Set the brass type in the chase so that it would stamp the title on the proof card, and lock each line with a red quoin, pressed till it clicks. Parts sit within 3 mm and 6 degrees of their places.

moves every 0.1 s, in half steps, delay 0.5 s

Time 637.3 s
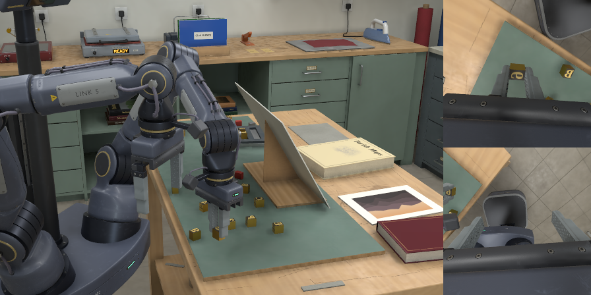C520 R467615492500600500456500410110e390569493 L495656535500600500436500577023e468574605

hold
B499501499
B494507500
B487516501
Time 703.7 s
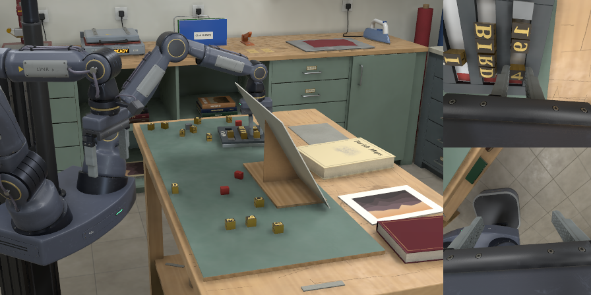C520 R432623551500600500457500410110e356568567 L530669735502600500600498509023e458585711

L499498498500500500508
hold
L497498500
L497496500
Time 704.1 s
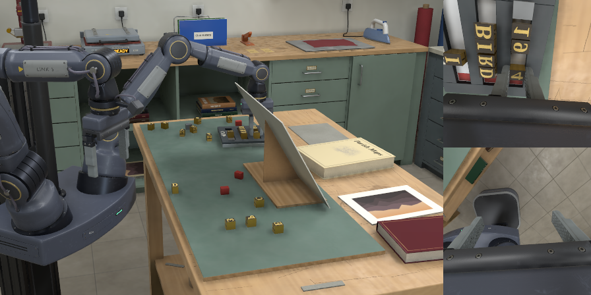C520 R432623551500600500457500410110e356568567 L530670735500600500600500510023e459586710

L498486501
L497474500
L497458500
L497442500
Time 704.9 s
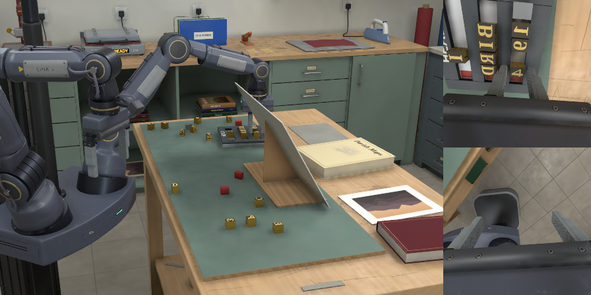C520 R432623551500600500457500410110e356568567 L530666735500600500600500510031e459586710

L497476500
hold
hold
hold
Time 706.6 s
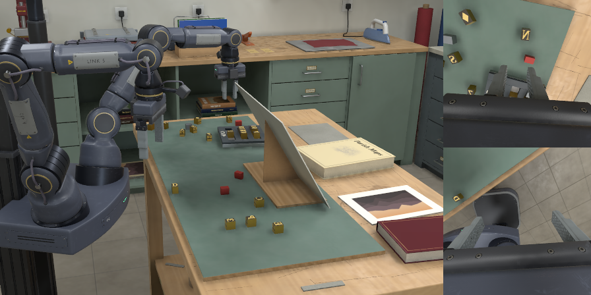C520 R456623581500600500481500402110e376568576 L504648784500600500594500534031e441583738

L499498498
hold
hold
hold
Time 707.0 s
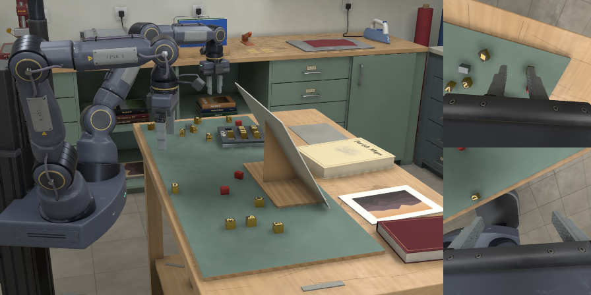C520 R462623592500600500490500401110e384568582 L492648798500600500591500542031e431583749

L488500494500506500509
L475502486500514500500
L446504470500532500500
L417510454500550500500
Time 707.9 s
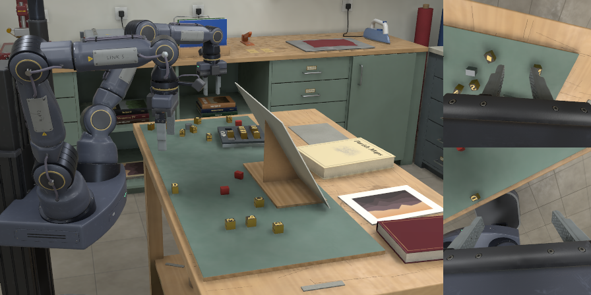C520 R462623592500600500489500401110e384568582 L487649795500600500595500532040e426579748

L404538449498560501500
L432538463498544501500
L463538480500522503500
L484546492500508503500
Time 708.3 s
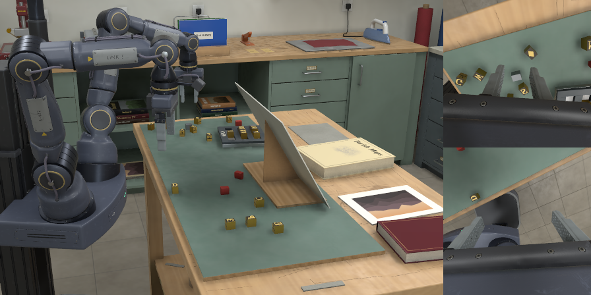C520 R462623592500600500489500401110e384568582 L465654783501600501599500484040e403570742

L493550497500502500500
L497542500
L500526500
L500510500500500500500
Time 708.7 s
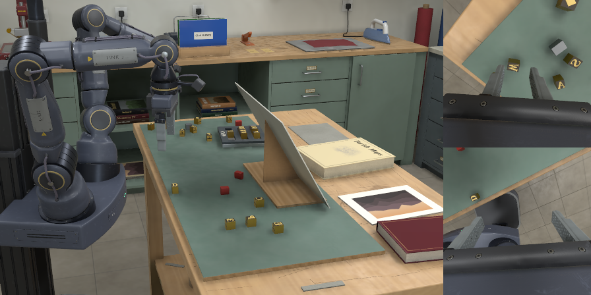C520 R462623591500600500489500401110e385568582 L446662773501600500584499445040e386567736

hold
L497498500
hold
hold
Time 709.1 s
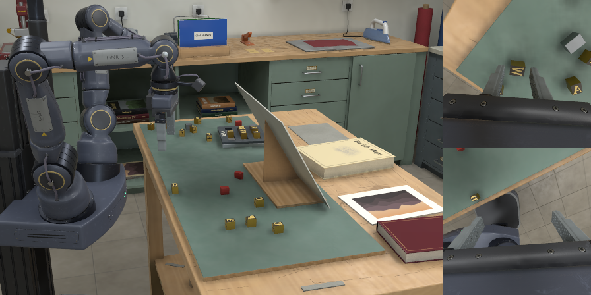C520 R462623592500600500489500401110e384568582 L444671772500600500581500442040e390567737

L500500500500504500500
L500500500500508500460
L500500500500508500500
hold
hold
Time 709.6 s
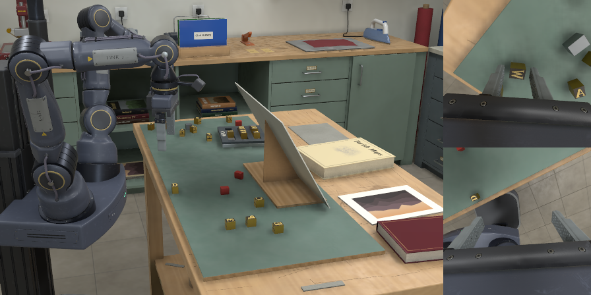C520 R462623592500600500489500401110e384568582 L444673772500600500581500442040e391568738

hold
hold
L497496500
L497484500
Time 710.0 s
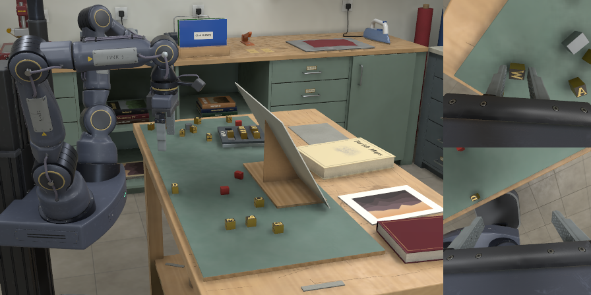C520 R462623592500600500489500401110e384568582 L444673772500600500579500438026e391568738

L500470500
L500450500
L502440499500504500500
L515446494500520500500
L536462489501542502500
L560478481502568503500
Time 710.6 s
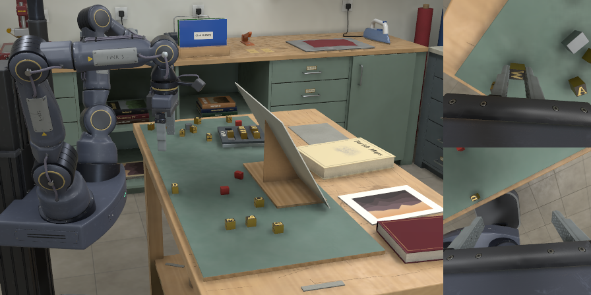C520 R462623592500600500489500401110e384568582 L444672772500600500579500438023e391568738

L580486474504590502500
L591490472503602500500
L595492471503608500500
L593494472504606499500
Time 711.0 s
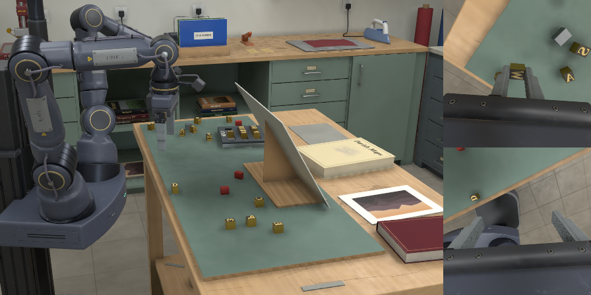C520 R462623592500600500489500401110e384568582 L445662772500600500575500434023e385567736

L595496471503608498500
L597498470503608498500
L597502470503608498500
L594504469504606495500
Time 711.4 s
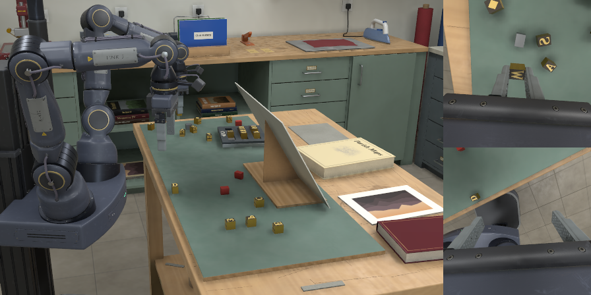C520 R462623592500600500489500401110e384568582 L461658767499600502525503403023e394568739

L594506469503606493500
L582506473502592496500
L568508478500578497500
L539510486500550497500
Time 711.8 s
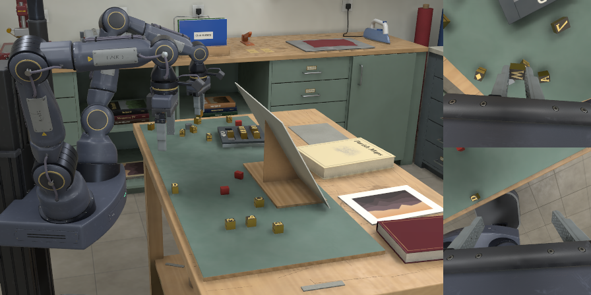C520 R462623592500600500489500401110e384568582 L481658761502600504451505413023e409570741

L518512494500524497500
L503512498
L499510498
L497506500
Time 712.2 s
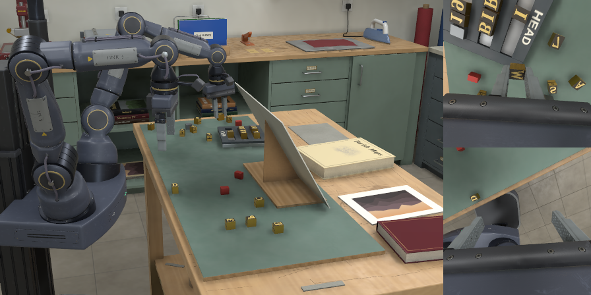C520 R462623592500600500489500401110e384568582 L500659754507600503406507467023e422575743

hold
hold
hold
hold
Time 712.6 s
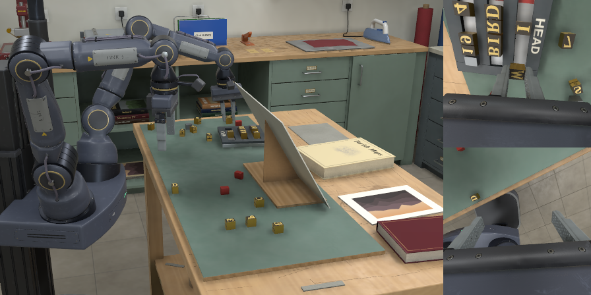C520 R462623592500600500489500401110e384568582 L506662752509600501401509490023e427577743

hold
L498498501
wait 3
L497510500
L497520500
L497522500
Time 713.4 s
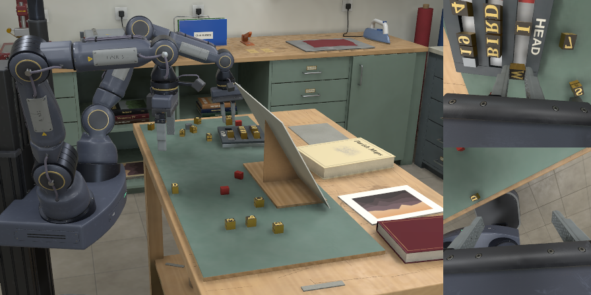C520 R462623592500600500489500401110e384568582 L506663753509600501401509490023e427578744

L497514500
L494510499
L492508499
L496506501498502504500
L498506501499502508500
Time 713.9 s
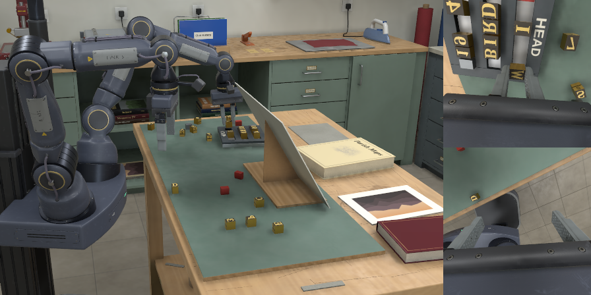C520 R462623592500600500489500401110e384568582 L505666753508600501401508490023e428578744

L499508506498500511500
L499506506498500511500
L499502506
L498500501500500503500
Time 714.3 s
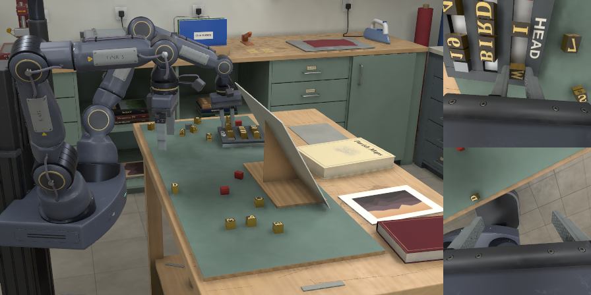C520 R462623592500600500489500401110e384568582 L505668753509600501401509490023e428578744

hold
hold
L498500501502500499510
L498500501502500499508
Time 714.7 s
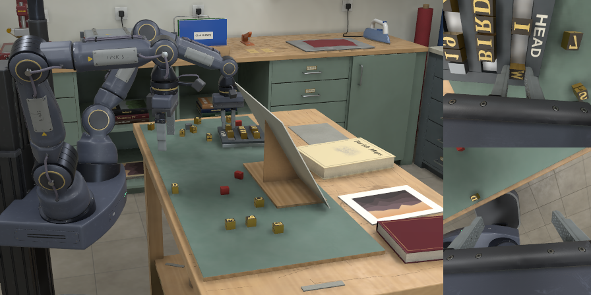C520 R462623592500600500489500401110e384568582 L505670754500600499400500491023e432581745

hold
L498500501500500500500
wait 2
L497496500
L497486500
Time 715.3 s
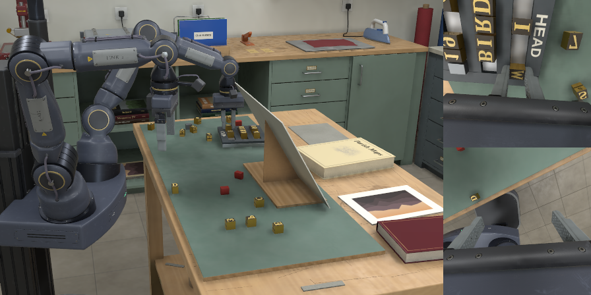C520 R462623591500600500489500401110e384568582 L505670754500600500400500490023e433581744

L497474500500500500509
L496462498500496500500
L489458498500490500500
L463466497500468500500
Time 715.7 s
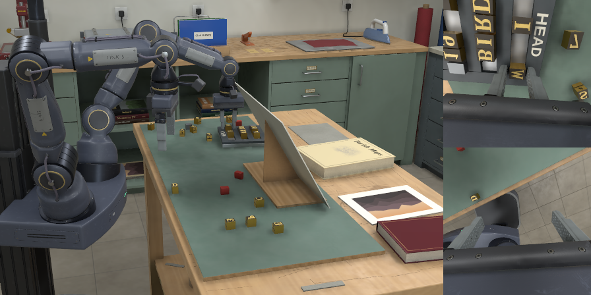C520 R462623592500600500489500401110e384568582 L505670754500600500400500490031e433581745

L435480495500444500500
L407490493500420500500
L390494491500402500500
L385496491500396500500
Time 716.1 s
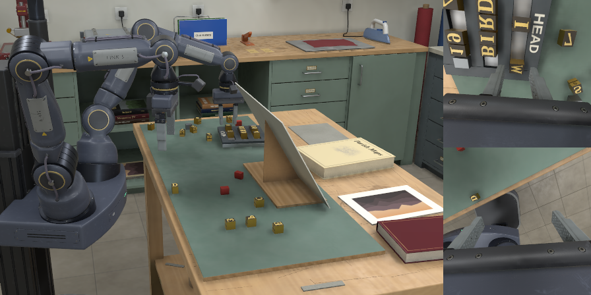C520 R462623592500600500489500401110e384568582 L505664754500600500401500488040e431580744

L385500491498396501500
L394506493498406501500
L410510491500420503500
L437518494500444503500
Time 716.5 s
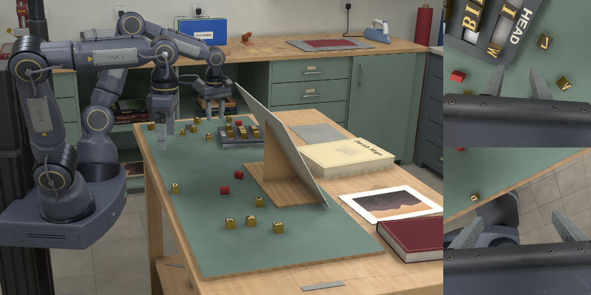C520 R462623592500600500489500401110e384568582 L490661753501600500415501447040e420574742

L468530496498472501500
L487544499500488500500
L496550501
L498538501
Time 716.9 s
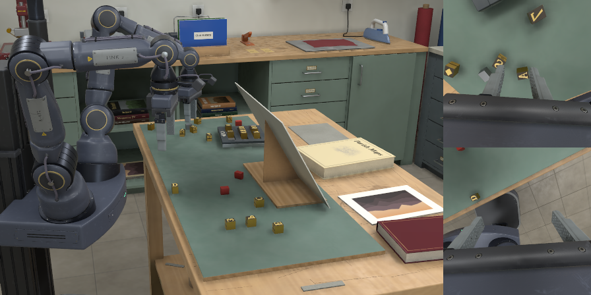C520 R462623592500600500489500401110e384568582 L468662752501600500470500405040e400569740

L498522501
hold
L497502500
hold
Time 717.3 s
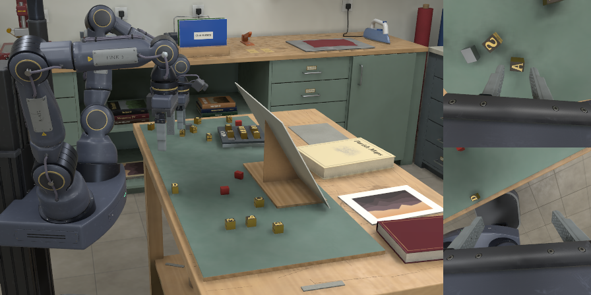C520 R462623592500600500489500401110e384568582 L462669751500600500490500401040e395568740

L499498498
hold
hold
L500498500500502500460
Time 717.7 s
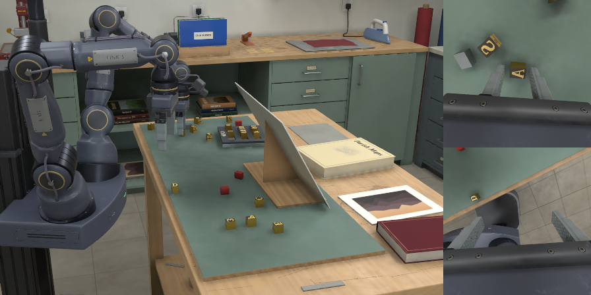C520 R462623592500600500489500401110e384568582 L461673751500600500490500401040e399569740

hold
hold
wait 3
L497496500
L497486500
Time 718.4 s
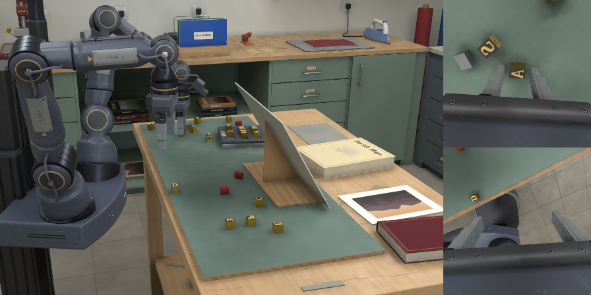C520 R462623592500600500489500401110e384568582 L462673751500600500489500401040e399569740

L499472498
L499454498500498500500
L500442500498496501500
L512446499498486501500
